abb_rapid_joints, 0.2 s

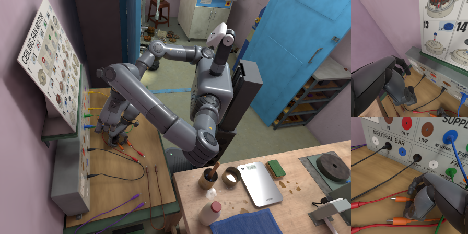R joints 103 9 -110 72 -99 24 -98, 482 255 16, -18 31 -93, 90 43 -4, 9, tips 18 28 108, 25 62 109, 6 44 75, -13 41 66. L joints 98 104 -72 108 -97 107 -69, 476 373 343, 22 -15 -96, -7 -99 14, 18, tips 17 -22 108, 26 -70 109, 6 -44 75, -13 -40 67. Torso joints 646. Base. Camera 258 825 951, -5 -67 -74, -98 -9 16
T_ROB_R: MoveAbsJ [103.3,9.4,-109.8,71.8,-99.2,23.6,-97.8], vmax, fine, tool0;
T_ROB_R: g_MoveTo 8.7;
T_ROB_R: Set_thumb [17.6,27.7,107.8];
T_ROB_R: Set_index [25.3,62.3,109.2];
T_ROB_R: Set_middle [5.6,43.6,74.6];
T_ROB_R: Set_ring [-13.1,40.5,66.3];
T_ROB_L: MoveAbsJ [98.3,103.8,-71.8,108.4,-97.0,107.3,-68.8], vmax, fine, tool0;
T_ROB_L: g_MoveTo 18.0;
T_ROB_L: Set_thumb [17.1,-22.4,107.5];
T_ROB_L: Set_index [26.1,-70.0,109.4];
T_ROB_L: Set_middle [5.6,-43.9,74.8];
T_ROB_L: Set_ring [-13.1,-40.1,66.8];
Set_torso [645.9];
Set_base [0.0,0.0,0.0];

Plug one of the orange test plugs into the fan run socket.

T_ROB_R: MoveAbsJ [102.9,9.0,-110.2,71.5,-100.0,23.3,-97.0], vmax, fine, tool0;
T_ROB_R: g_MoveTo 4.0;
T_ROB_R: Set_thumb [17.6,30.7,107.8];
T_ROB_R: Set_index [25.3,57.3,109.2];
T_ROB_R: Set_middle [5.6,43.6,74.7];
T_ROB_R: Set_ring [-13.3,40.5,66.4];
T_ROB_L: MoveAbsJ [98.2,103.8,-71.9,108.3,-97.0,107.2,-68.8], vmax, fine, tool0;
T_ROB_L: g_MoveTo 18.2;
T_ROB_L: Set_thumb [17.2,-22.2,107.5];
T_ROB_L: Set_index [26.3,-70.1,109.4];
T_ROB_L: Set_middle [5.6,-44.0,74.6];
T_ROB_L: Set_ring [-13.5,-40.1,66.9];
Set_base [0.2,0.0,0.0];
